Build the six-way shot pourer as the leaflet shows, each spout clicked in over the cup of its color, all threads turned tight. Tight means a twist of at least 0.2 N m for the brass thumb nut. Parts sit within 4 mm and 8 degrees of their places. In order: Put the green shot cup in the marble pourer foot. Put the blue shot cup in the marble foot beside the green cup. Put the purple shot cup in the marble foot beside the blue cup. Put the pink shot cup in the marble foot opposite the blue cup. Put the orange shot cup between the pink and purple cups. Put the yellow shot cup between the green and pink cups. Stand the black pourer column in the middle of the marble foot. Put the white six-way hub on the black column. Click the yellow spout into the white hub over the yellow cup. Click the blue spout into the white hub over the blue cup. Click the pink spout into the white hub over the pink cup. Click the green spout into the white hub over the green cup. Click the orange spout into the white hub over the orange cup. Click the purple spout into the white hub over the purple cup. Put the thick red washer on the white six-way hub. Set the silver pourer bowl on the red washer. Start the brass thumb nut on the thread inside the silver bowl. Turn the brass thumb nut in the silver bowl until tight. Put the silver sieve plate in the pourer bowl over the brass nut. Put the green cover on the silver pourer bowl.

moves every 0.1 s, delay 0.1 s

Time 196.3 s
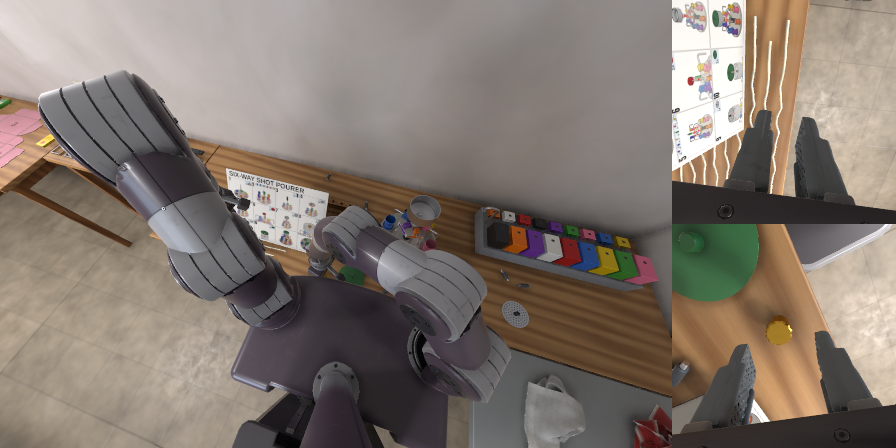C561 R488716309501600499446500416050e508595289 L423655329501600500463500407022e447542294

hold
hold
hold
R501511503
R502523505
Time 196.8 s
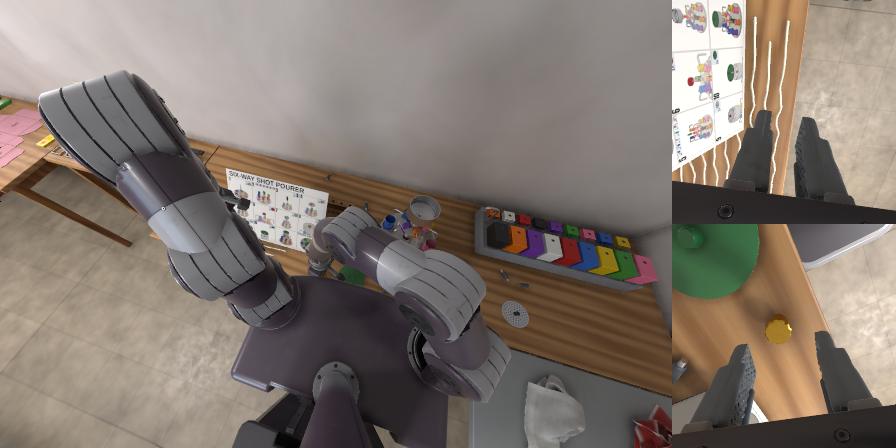C561 R488717309500600500447500415050e507595289 L423655329501600500463500407022e447542294

R503527504
R502524502
R501520500
R500515499
R500508499
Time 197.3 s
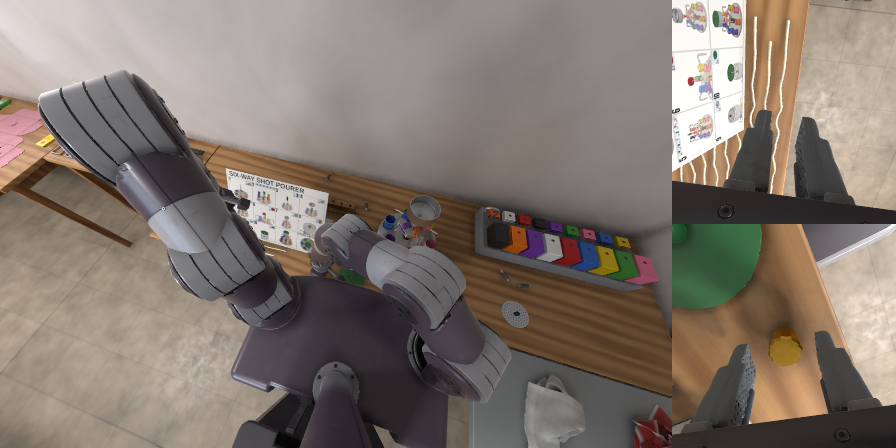C561 R488729311500600500446500416050e506606292 L423655329501600500463500407022e447542294

hold
hold
R501499499500500500460
R501499499500500500460
R501499499500500500460
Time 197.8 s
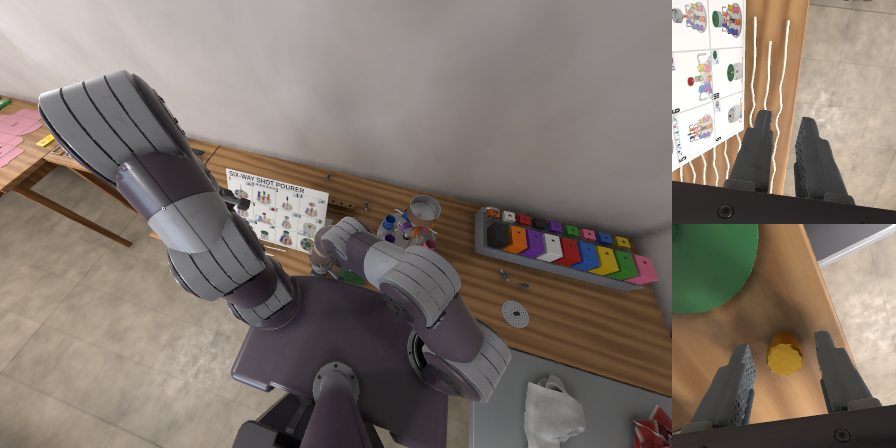C561 R488731311500600500447500415049e506608292 L423655329501600500463500407022e447542294

R501499499500500500490
R501499499500500500490
R501499499500500500490
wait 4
R504483502
R509466504500499500500
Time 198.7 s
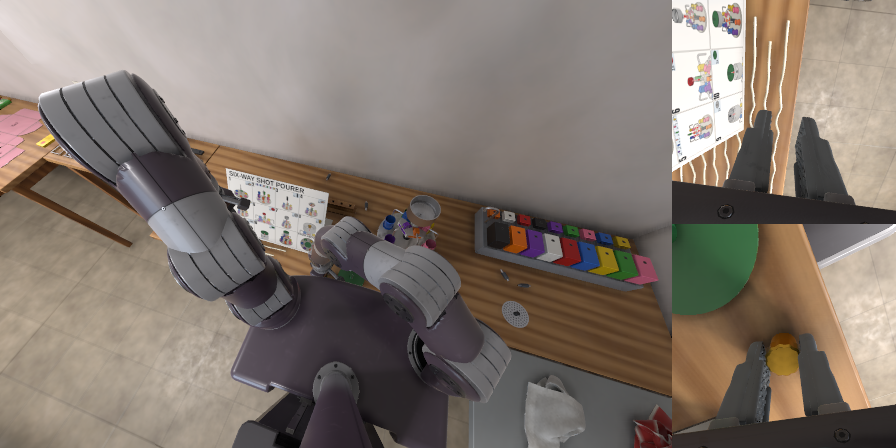C561 R489731311501600500447500415026e506608292 L423655329501600500463500407022e447542294

R519457509500495500500
R530458513500492500500
R537462516500490500500
R540464518500490499500
R541466519500490499500
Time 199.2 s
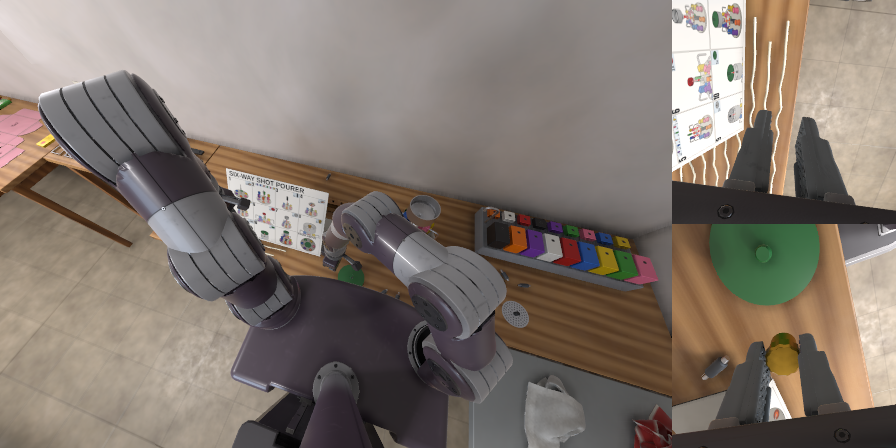C561 R501710317499600500457500410026e516590294 L423655329501600500463500407022e446542294

R541466519500490499500
R541466519500490499500
R541466518500490499500
R542466519500489499500
R542466519500489499500
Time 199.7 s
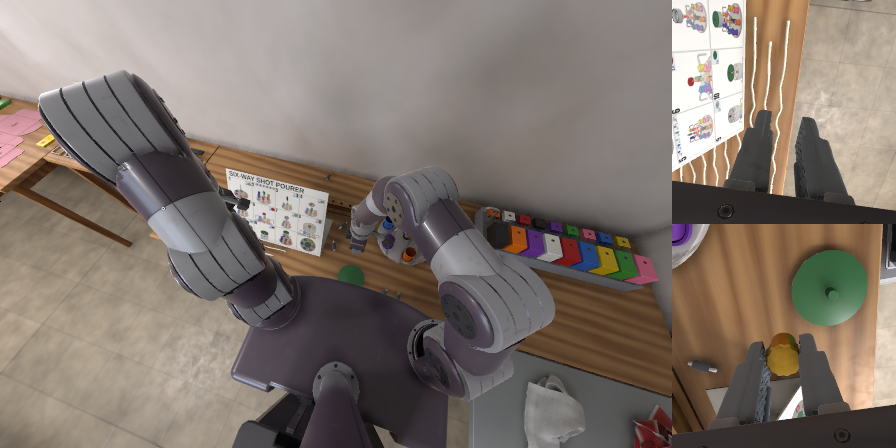C561 R522693327499600500474500403026e532575295 L423655329501600500463500407022e446542294

R542467519500490499500
R542466519500490499500
R542467519500490499500
R542468519500490499500
R543469519500490499500
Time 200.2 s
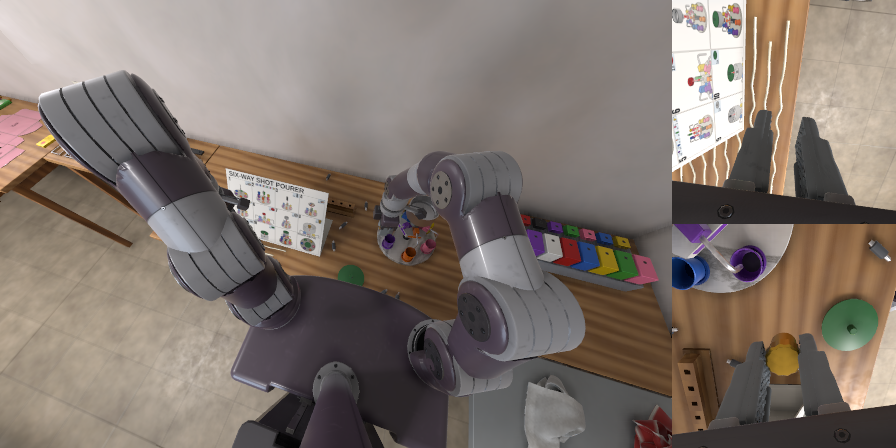C561 R543676337499600499492499400026e547565294 L422655329501600500463500407022e446542294

R544469519501490500500
R545470520501489500500
R545472521500489499500
R545477520500490499500
R543483519500491499500
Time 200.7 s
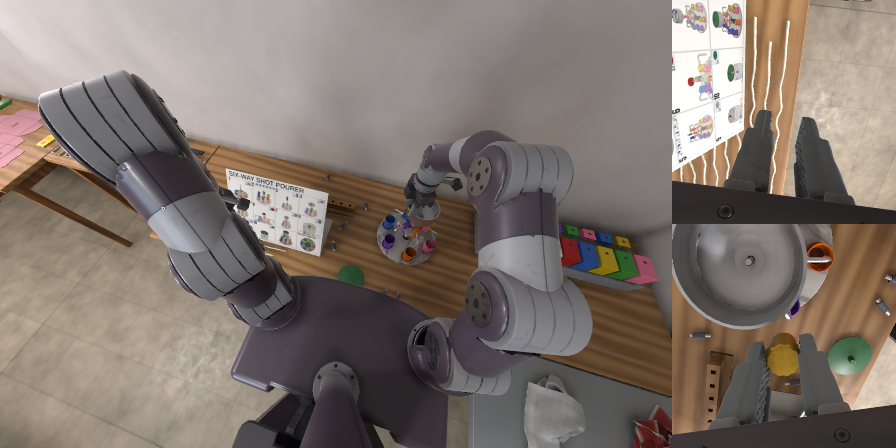C561 R565662347499600499511499401026e558561293 L422655329501600500463500407022e446542294

R536495515500492499500
R527505511501493499500
R515506505
hold
R501499499500500500500
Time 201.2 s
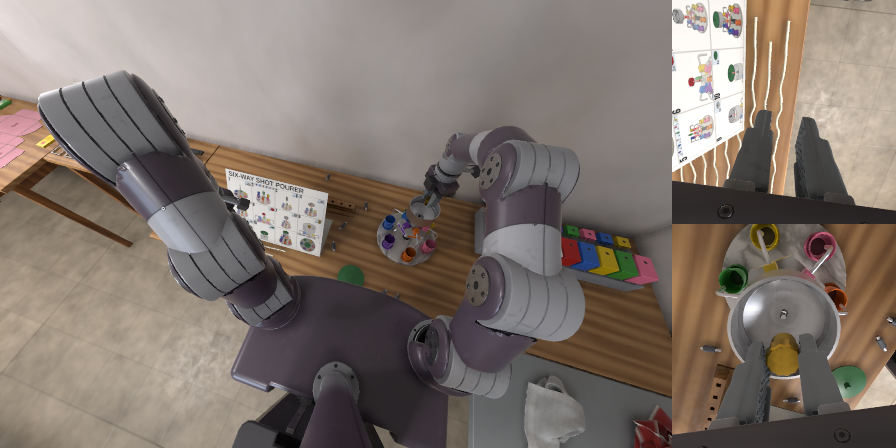C561 R579661353500600500522500402026e565564297 L422655329501600500463500407022e446542294

hold
hold
R500515499
R500530499
R500534499
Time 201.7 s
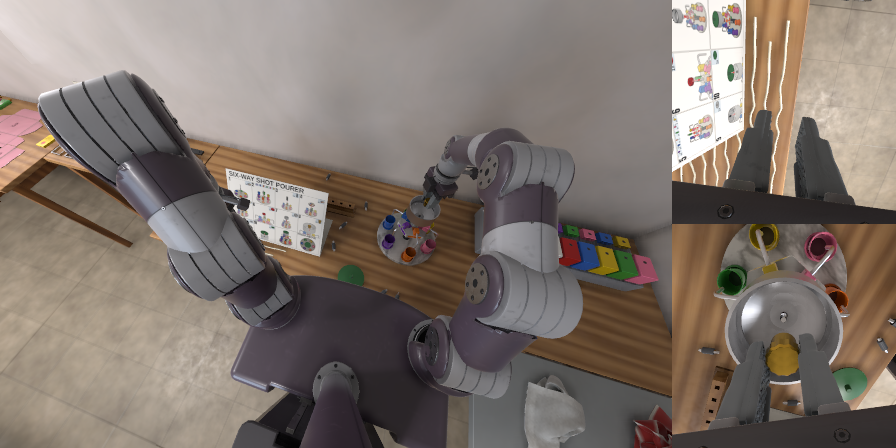C561 R579665354500600499522499402026e566566299 L422655329501600500463500407022e446542294

R500529499
R500522498
R500517498
R500513499
R501510499
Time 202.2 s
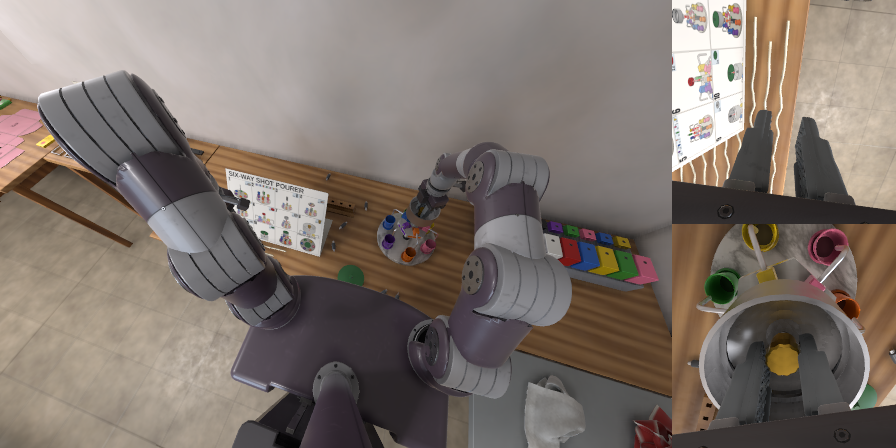C561 R579679353500600499522499402026e567574303 L422655329501600500463500407022e446542294

R501505499
R501501499
hold
hold
R501500499500523500500
R500500499500546500500
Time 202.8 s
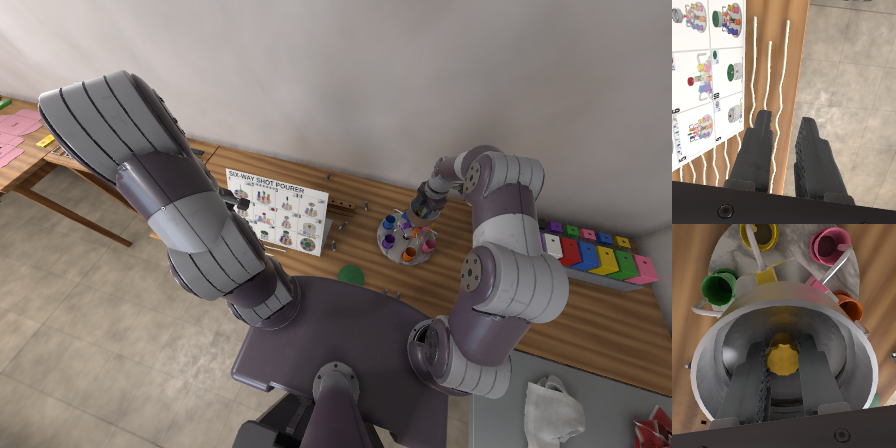C561 R579681354500600499522499402026e568576304 L422655329501600500463500407022e446542294

R500500499500556500500
R500500498500556500500
R500500498500557500500
R500500498500556500500
R500500498500557500500
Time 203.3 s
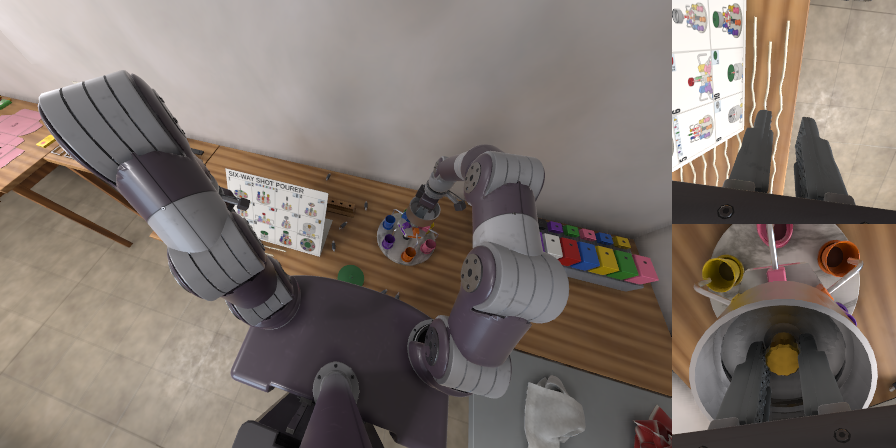C561 R579681354500600500435500424026e567576304 L422655329501600500463500407022e446542294

R499500497500557500500
R499500497500557500500
R499500497500557500500
R499500497500557501500
R498500498500558501500
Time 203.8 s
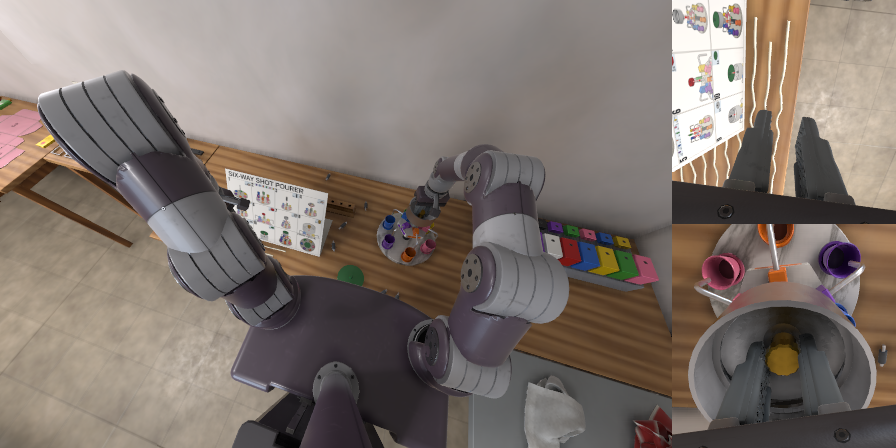C561 R579681353500600500401500517026e567575304 L422655329501600500463500407022e446542294

R498500498499557501500e499505499 Le500499501
R498500498500557501500
R498500498500557501500
R498500498500557501500
R498500499500557501500
